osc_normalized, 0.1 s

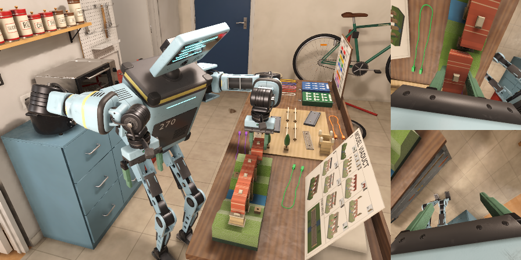R 411 -369 216, 0 0 -100, 0 -100 0, 110. L 524 93 167, 0 0 -100, -88 -48 0, 44. Base. Camera 1094 -734 788, -66 58 -48, 67 74 -5

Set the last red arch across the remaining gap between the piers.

[0.000, 0.000, 0.000, 0.000, 0.000, 0.000, -1.00, -0.012, -0.024, -0.007, 0.000, 0.000, 0.000, 0.39, 0.000, 0.000, 0.000]
